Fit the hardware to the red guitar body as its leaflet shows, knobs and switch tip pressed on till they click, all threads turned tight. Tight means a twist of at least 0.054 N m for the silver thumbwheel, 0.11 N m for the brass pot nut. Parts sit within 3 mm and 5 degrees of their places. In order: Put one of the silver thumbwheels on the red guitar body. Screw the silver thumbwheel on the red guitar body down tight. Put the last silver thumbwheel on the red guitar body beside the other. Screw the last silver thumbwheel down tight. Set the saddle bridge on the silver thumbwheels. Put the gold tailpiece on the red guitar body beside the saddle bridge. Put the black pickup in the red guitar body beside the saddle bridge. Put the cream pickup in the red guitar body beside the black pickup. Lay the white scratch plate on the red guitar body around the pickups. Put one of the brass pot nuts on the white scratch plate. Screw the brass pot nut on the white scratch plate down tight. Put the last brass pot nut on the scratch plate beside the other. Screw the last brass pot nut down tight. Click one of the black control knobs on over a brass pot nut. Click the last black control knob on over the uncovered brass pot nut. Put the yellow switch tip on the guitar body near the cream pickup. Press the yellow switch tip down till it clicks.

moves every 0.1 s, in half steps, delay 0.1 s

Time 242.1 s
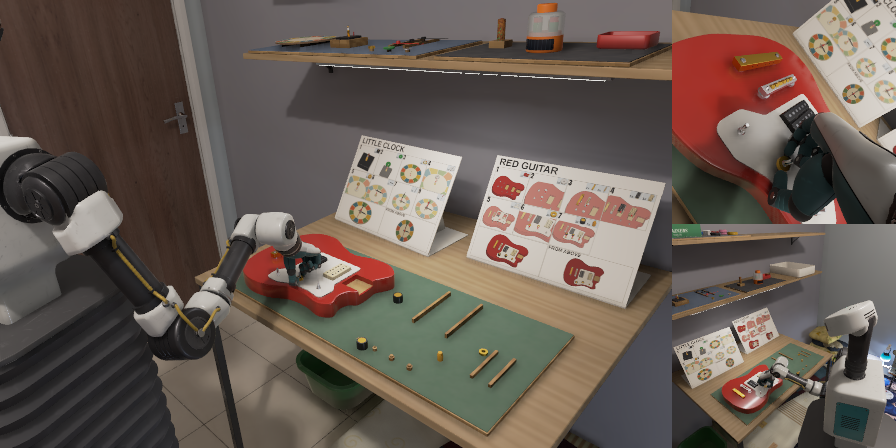C525 R467670536501600499529501596011t518529607i517565608m506544574r490540566l479539559e421645445

R503502497501390503500
R501502496501388503500t500505499i501495500
R501502496501384503500
R501502498499386502500t500505500
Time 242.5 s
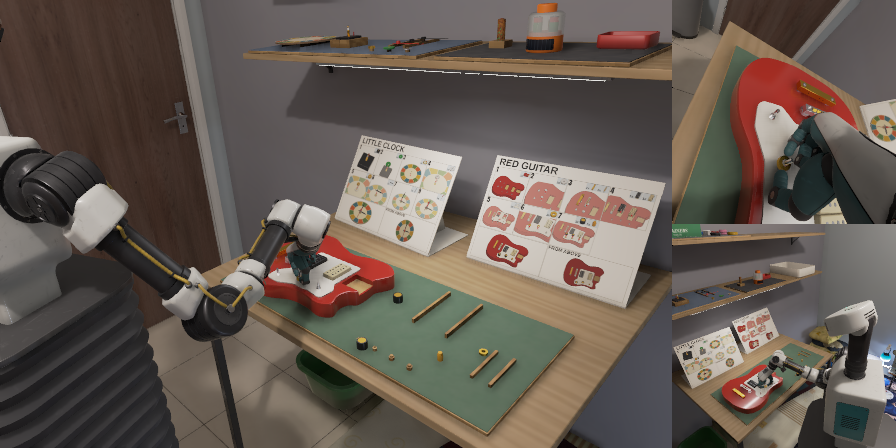C525 R467670536502600500450501587008t518531606i518563608m506544574r490540566l479539559e438636447

R499502497499422502500i500501500
R499500496501466503500t500499499i500498499
R500502494t501503497i501494497m500500498r500500498l500500498
R500502494500500500500t501507495i502490495m500500497r500500497
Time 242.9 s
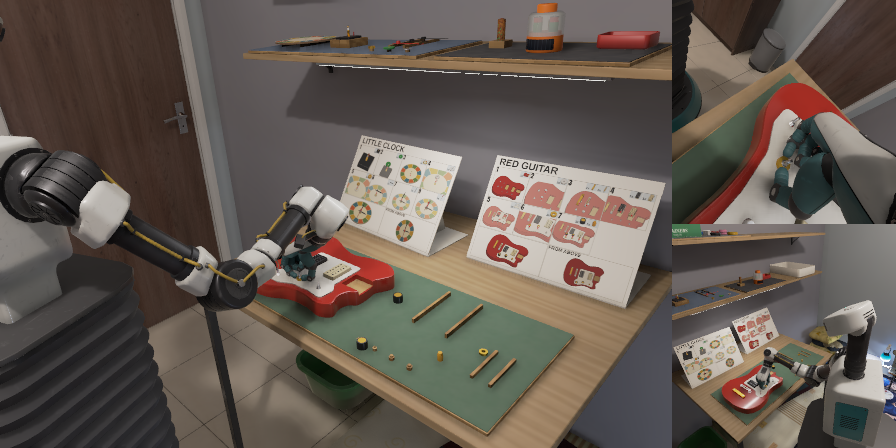C525 R467670536500600500417500555006t518532606i518562607m506544574r490540566l479539559e441631461

Rt500505498i501493497l501500497
R501502496500504500500t501506498i501493497m500500497r500500497
R503504497500534500500t501510495i501489494m500500497r500500497l501501498
R504504495498570499500t501511494i502488493l500500498
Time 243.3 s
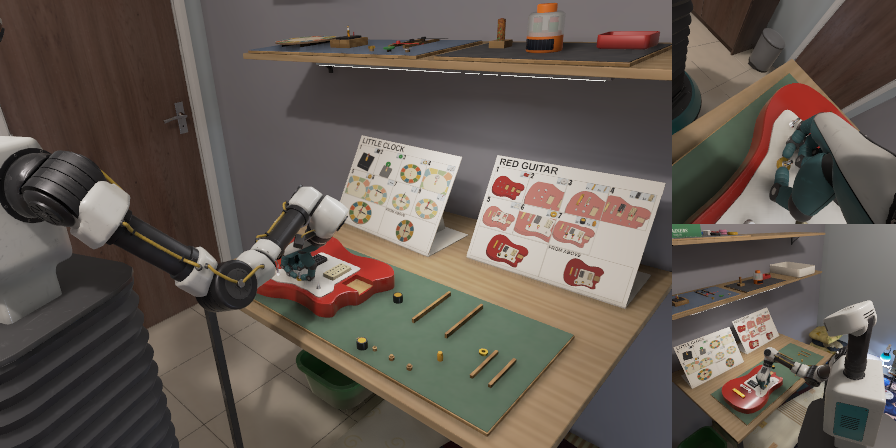C525 R467670536501600500419501558005t518533606i519560608m506544570r490540562l479539556e441631461

R504506495500594500500t501513494i503487492m500500497r500500497l500500498
R504506495502602501500m500500497l500500498
R504504495502596501500r500501497l500501498
R502506494502582501500m501500497l500501498
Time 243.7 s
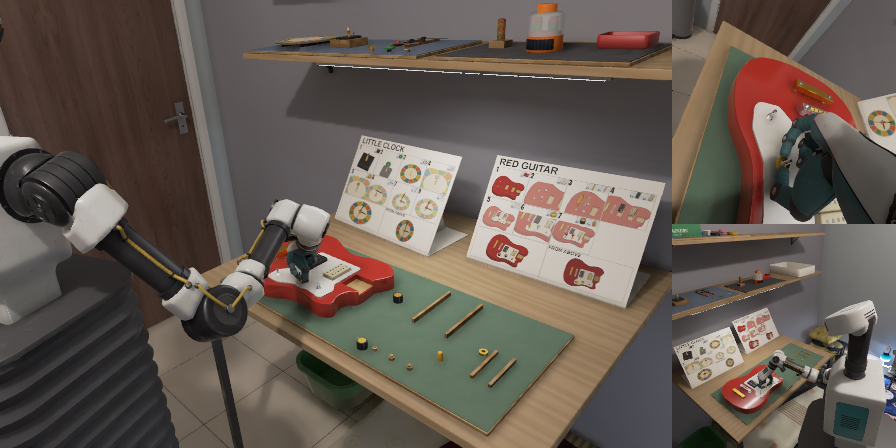C525 R467670536500600499471501596004t517533606i523560607m506544566r490540559l479540554e437636447

R501506496501578498500
R501506496501578498500i497487492m500501498r500501498l500501499
R501506496501578498500
R503506497500576500500
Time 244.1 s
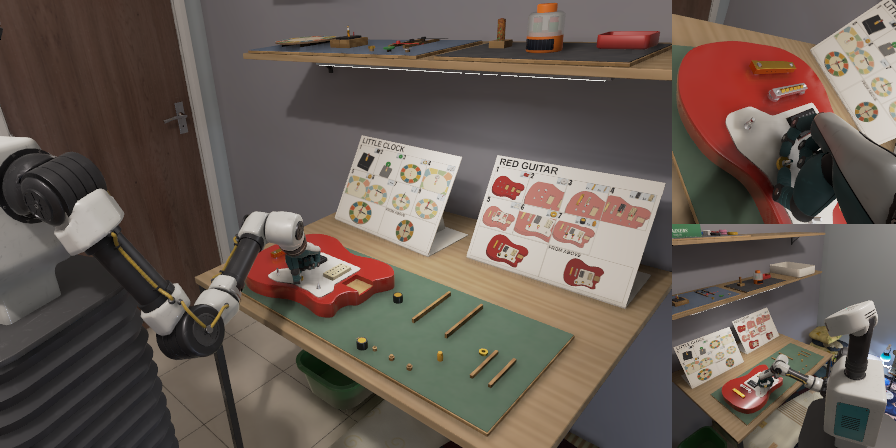C525 R467670536500600500527500596004t515533606i521561608m506544564r490541557l478541552e426643443

R506506494500578500500t506512493m500500499r499502499l500501499
R509506493499576497500
R510504491499562497500
R509504488499542497500
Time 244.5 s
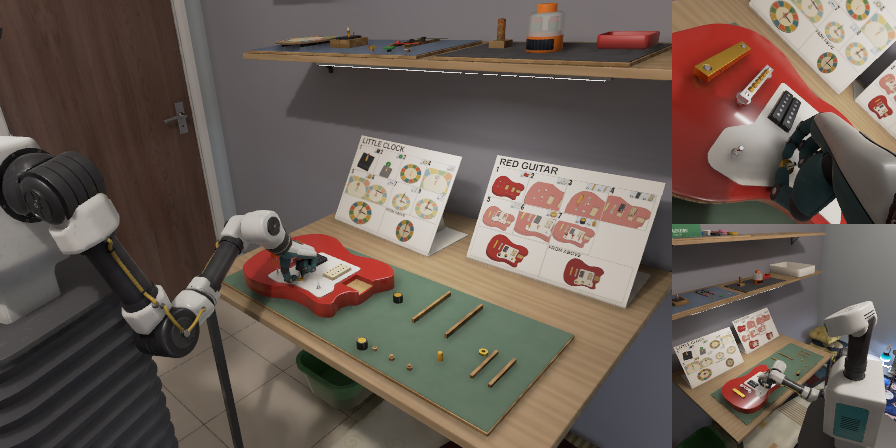C525 R466670537500600499572500569005t517533606i519560607m506545563r490543556l478542551e411648451

R509502488500530500500
R507502488500528500500t499511495i502487494
R502500488501526498500
R502502490498528499500
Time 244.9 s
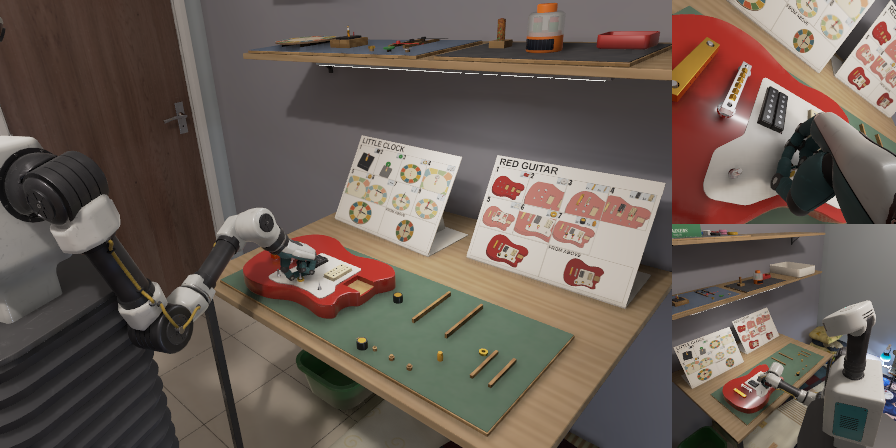C525 R467670537500600500586500552000t521542602i520554605m506545562r490543556l478542551e406648456

R502504490498544499500t499508497i502488494
R502504490500562500500t500509496i502487493
R501504492500574500500
R501506492500576500500t501510495i503487493
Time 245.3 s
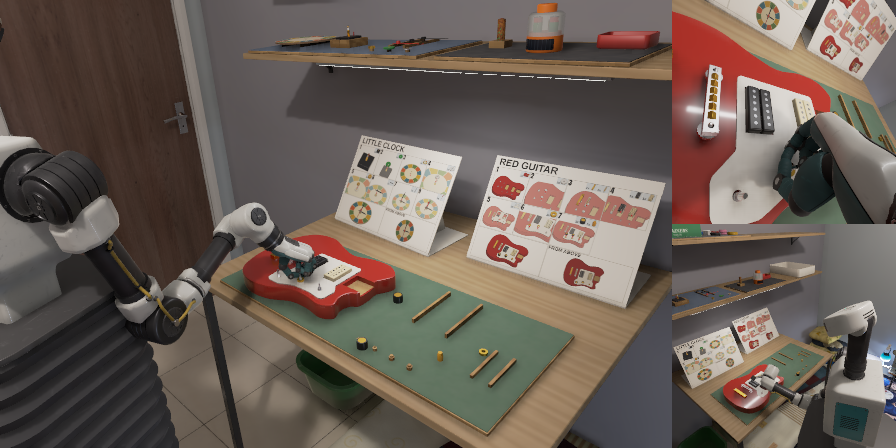C525 R467670536500600500598500518000t519542603i519553606m506545562r490543556l478542551e402647463

R499506491500576500500
R499506491498576499500t501511494
R499506491498578499500i503487492
R496506492500568500500t501512493
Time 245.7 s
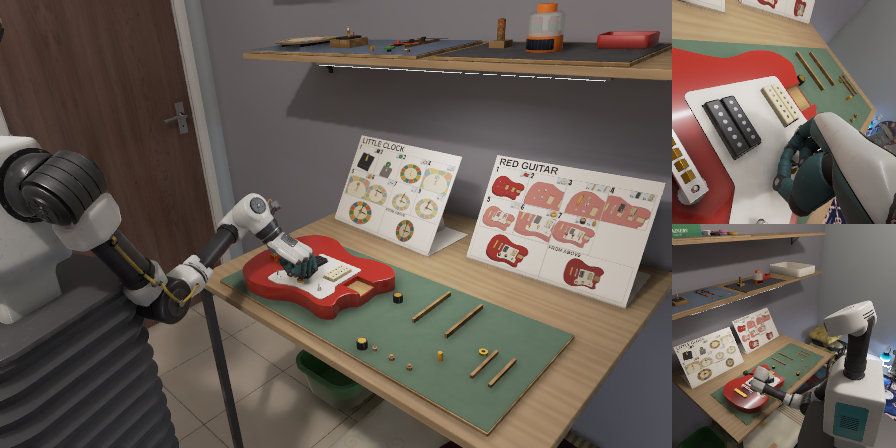C525 R468670536500600500593499464000t519542604i519552606m506545562r490543556l478542551e402643475

R496504492500540500500
hold
hold
R499500496500500500500
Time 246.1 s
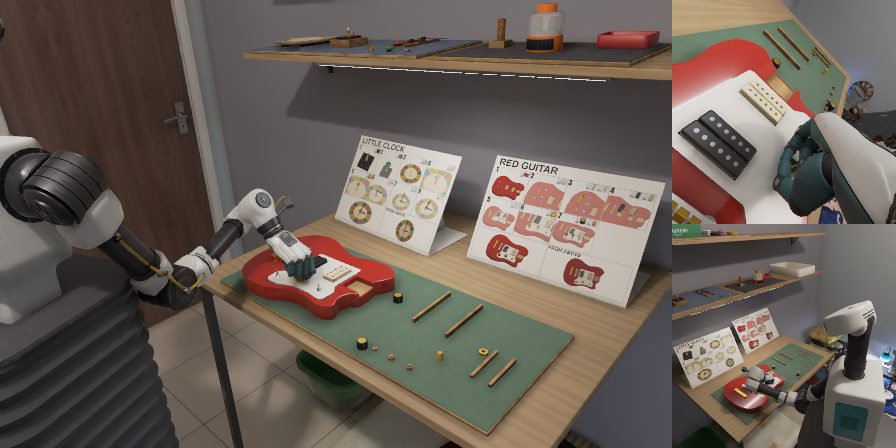C525 R467670536501600500582499443000t519542604i519551607m506545562r490543556l478542551e404639481

Ri503488492
Rt501511493
hold
Ri503489492
Rt501510493i503490492
R501500498t500503495i502496495m500500502r500499502l500499501
Rt499491500i500509500m500499504r500498505l501498505
Rt498483502i498518502m500499509r501496507l501497506
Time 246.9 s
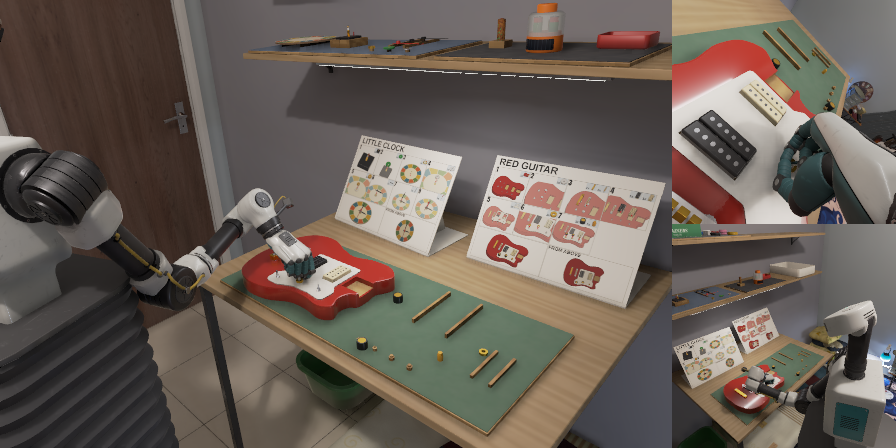C525 R467669536501600500582499443000t519542604i520552606m506545563r490543556l478542551e404639482

Rt499482505i497518503m500500508r500498508l501498507
Rt499489502i497511501m500500506
Rt500497500i499503500m500500504l500500502
Ri500499500l500500501
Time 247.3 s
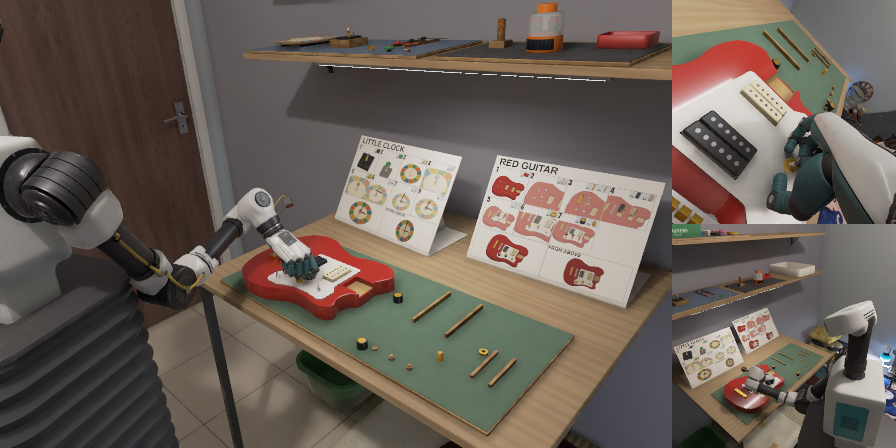C525 R467669536501600500582499443017t517525607i518569608m506544572r490540565l479539558e404639482

Rt500501500r500500501
Rt500501500
R502502494500496500500i500499500
R501502492502474501500t500501500
R500504487502450501500
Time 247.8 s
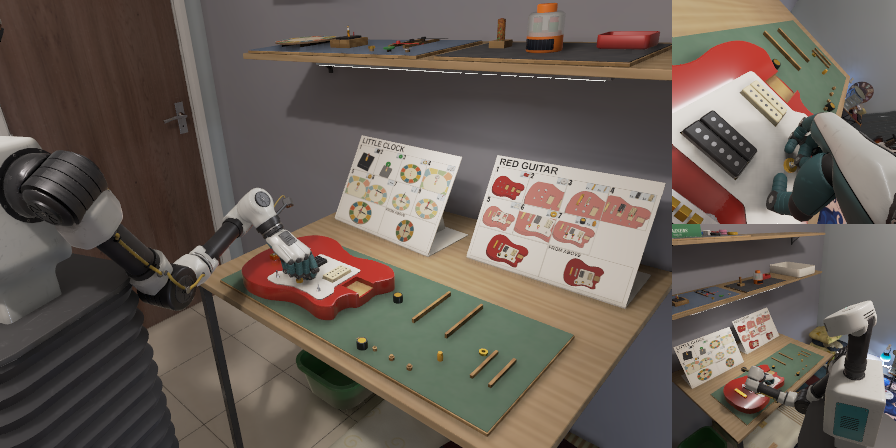C525 R467669536501600500583499444016t517525606i518568608m506543574r490540566l478539559e404639481

R501504485500440500500i500499500
R501504485500438500500t500501501
R502504488500438500500
R502504488500440500500t500501500
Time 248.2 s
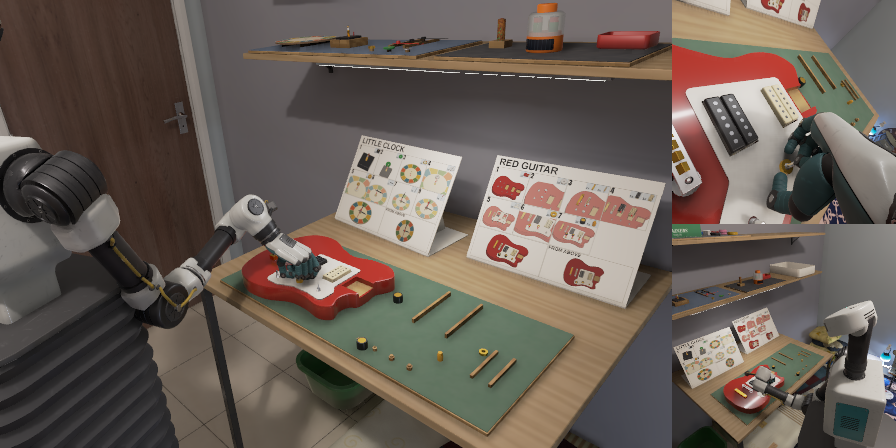C525 R467669534501600500598499481014t517526606i518567608m506543574r490540566l478539559e401645471

R501504492502464501500
R502504494502488501500
hold
hold
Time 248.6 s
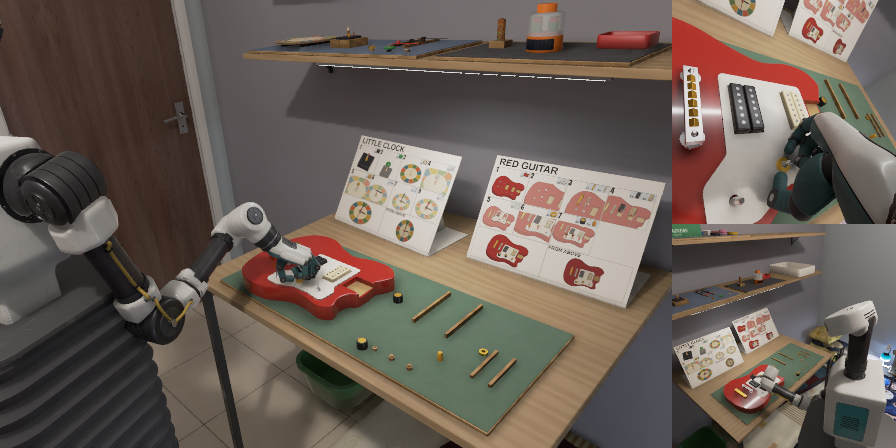C525 R467670533500600501600499509013t517527606i518567608m506543574r490540566l478539559e401647464

hold
hold
R502502494
R500502494
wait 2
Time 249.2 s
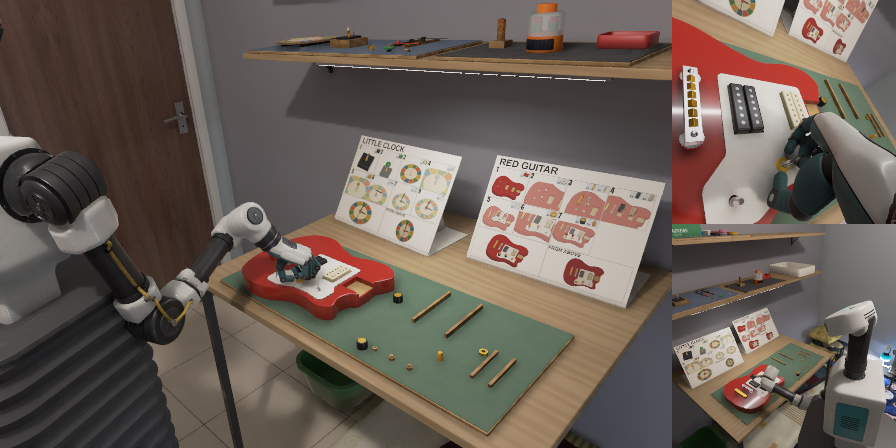C525 R467670533500600501600500509013t517527606i518567608m506543574r490540566l478539559e401647464

hold
R504504495499500502500
Rt500504500i500495500
R505504498
R503504497t500504500i500495500
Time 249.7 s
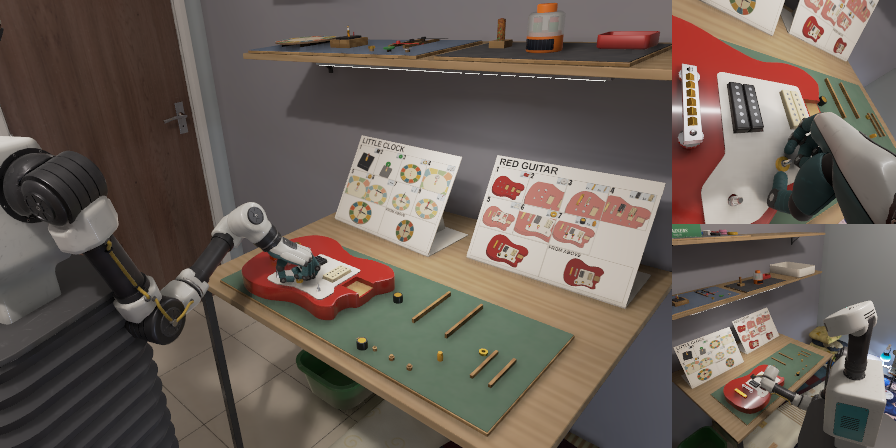C525 R467670533500600500600500509012t517528606i518566608m506543574r490540566l478539559e401647464

Ri501495500
Rt500502500i501495500
Rt500501500i501494500
Rt500501499i500497498
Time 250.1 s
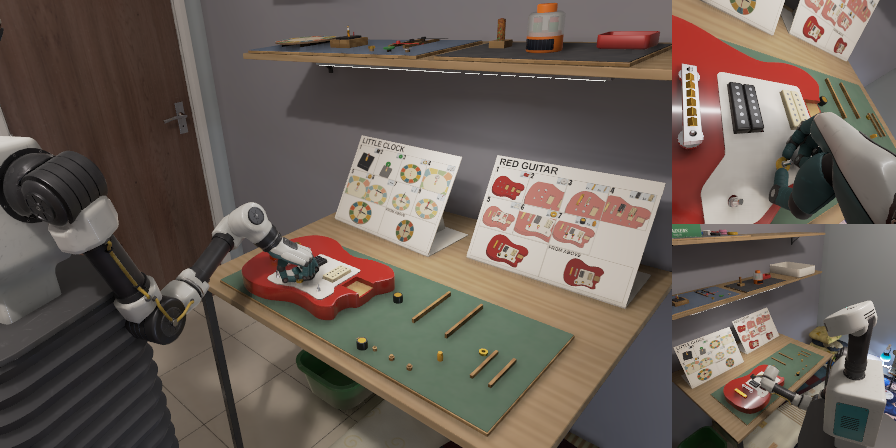C525 R467670533500600500600500509005t517532606i518560609m506543574r490540566l478539559e401647464

Rt501507496i501492495m500500498r500500498l501501498
Rt501513493i502488491m500500497r500500497
Rt502514493i503486491m500500497l501501497
Rt502515492i504484490m500500497r500500497
Rt502515492m500500497r500500497l501500498
Rm500500497l500500498
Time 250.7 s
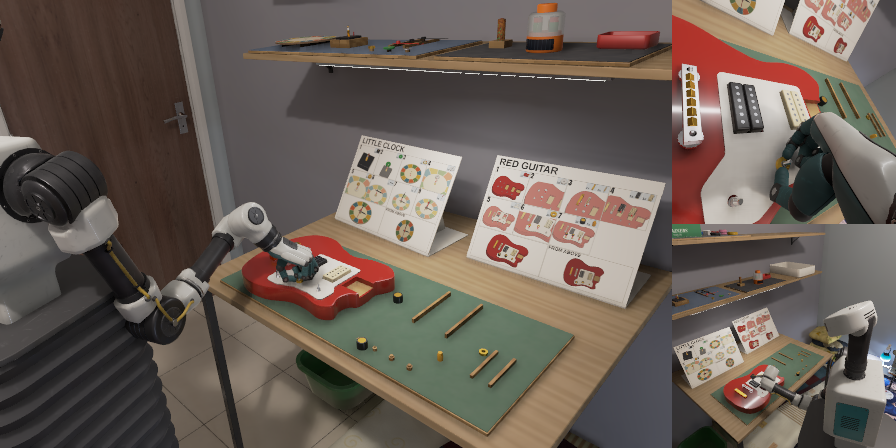C525 R467670533500600500600500509004t518532606i518560608m506544571r490540563l479540557e401647464

Rm500500497r500500497l500500498
hold
R501504496500504500500m500500497r500501497l500501498
R501504496500524500500
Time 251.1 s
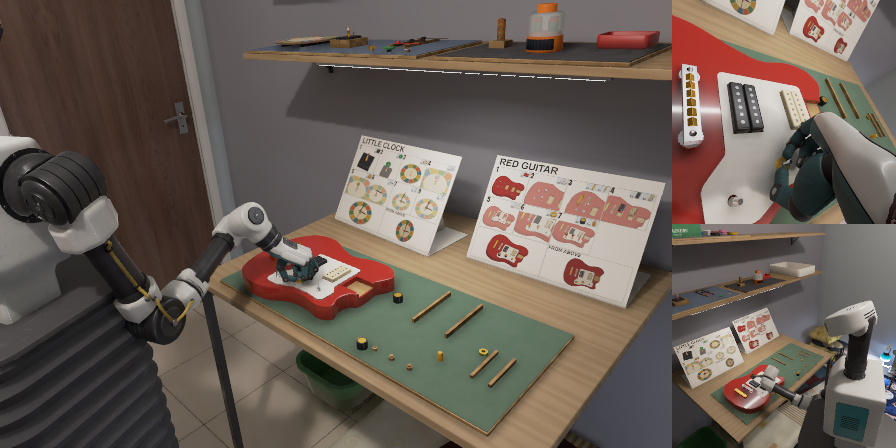C525 R467670533500600500600500509004t518532606i518560608m506544567r490540559l479540554e401647464

R501504496500542500500m500500497r500501498l500501498
R501504496498548499500
R500504494498544499500
R500504494500536500500m500501499r500501499l500501499
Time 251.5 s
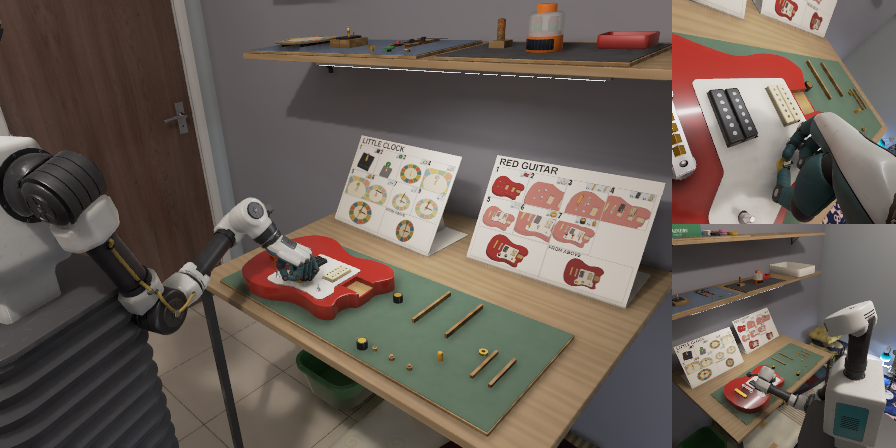C525 R467670533500600500598500482004t514533606i518560609m507544564r490541557l478541552e401645469

R501500496500494500500
R501500496500482500500
Rr500501499
hold
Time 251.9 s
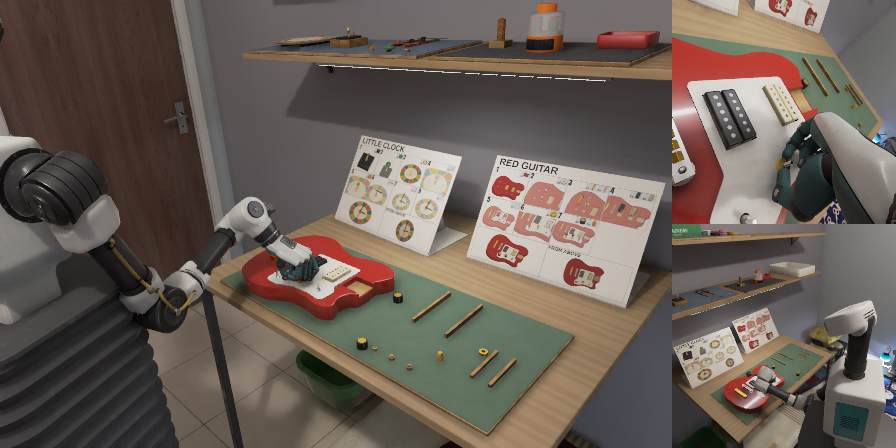C525 R467670533500600500598500481005t515533607i518560609m506545563r490542557l478542551e401645470

hold
Rt504512493i503486492
Rt502505498i501494498
Rt500499500i500501500
Rt499497500i499503499
Rt499494501i499506499
Rt501495500i499508499m500499505r500499502l500500502
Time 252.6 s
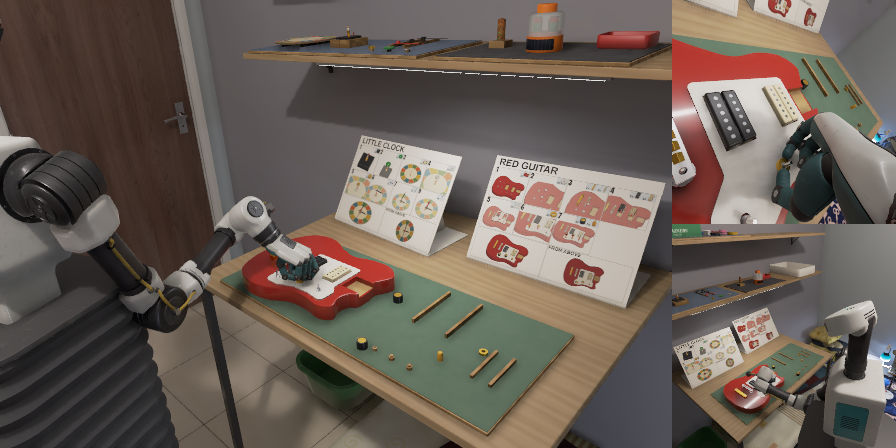C525 R467669533500600500598500481007t515531607i518561608m506545563r490543556l478542551e401645471

Ri500505500m500498507r500498506l501498505
Rt502499499m500499508r500499505l501496505
R502500494m500500506r500499503l501498505
R502484494t501499500m500501504r500500502l500500503
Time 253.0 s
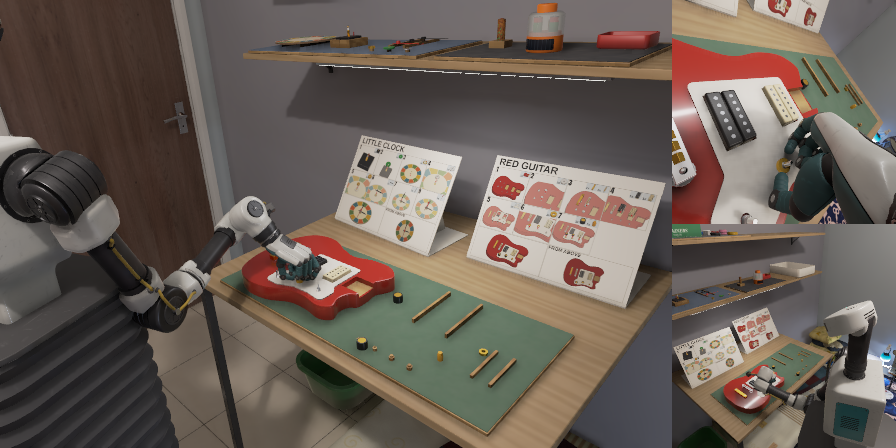C525 R467669533500600500598500481013t516527606i518567608m506543571r490541561l479539556e401645471

R504462495r500500502l500500503
R517438489504498495500r500500502
R535428481507492488500m500500501r500500502
R559432466509486480500r500500502
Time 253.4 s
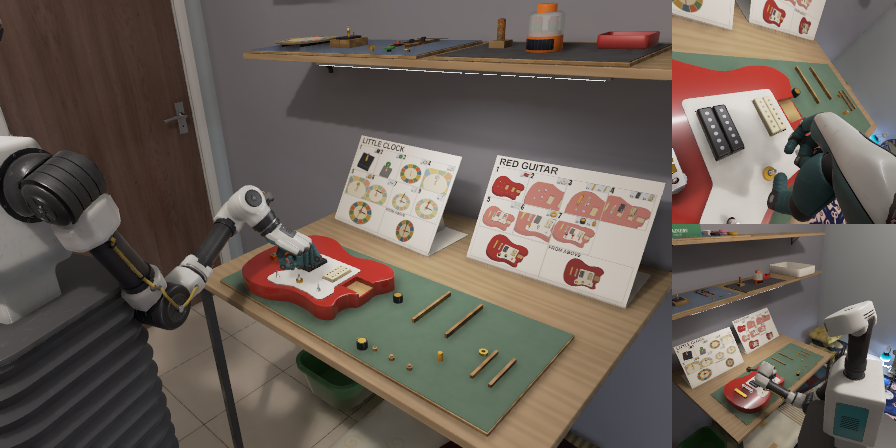C525 R469659532503600501598497482015t517526606i518567608m506544573r490541563l478539559e402644472

R582444451512482472500r500500502
R593464438514480467500
R597480433514480462500i499500499
R594492430514480462500r500500501
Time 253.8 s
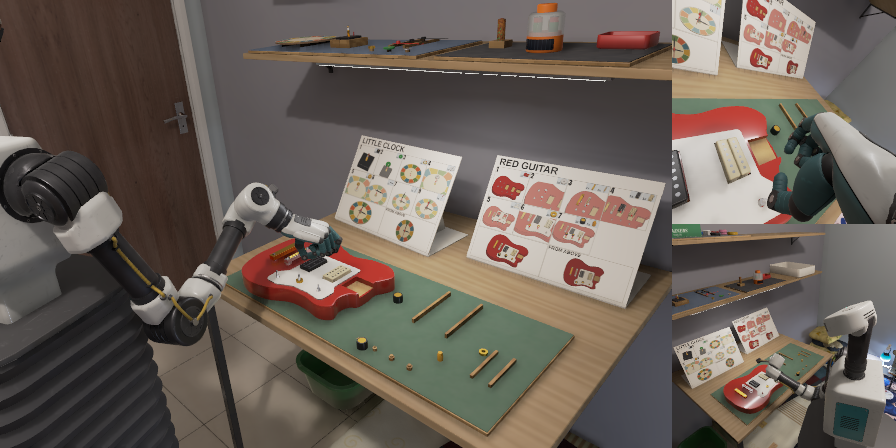C525 R487648523523597512597478495015t517526606i518567608m506544574r490541565l478539559e414646458

R587500429511482464500
R574506437510484467500
R560506445508486473500
R543508458505490481500
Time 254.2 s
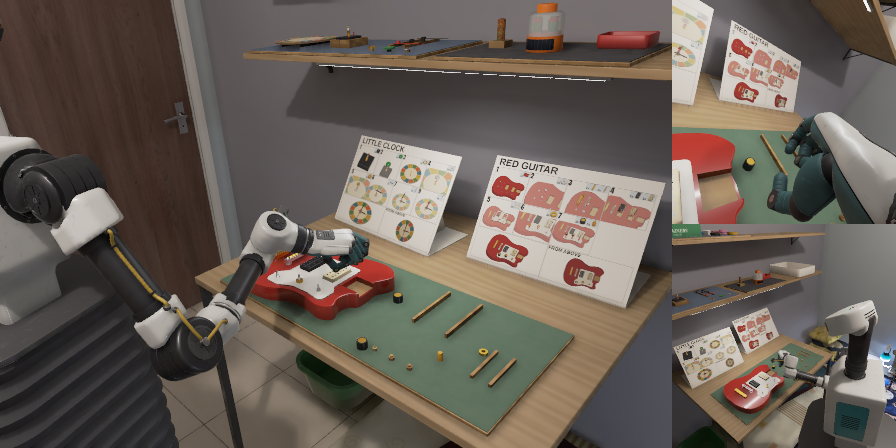C525 R504647511543587523589455505015t517526606i517567607m506544574r490541566l478539559e429641427

R529512472503496486500
R514510484
R505506491501500498500
hold
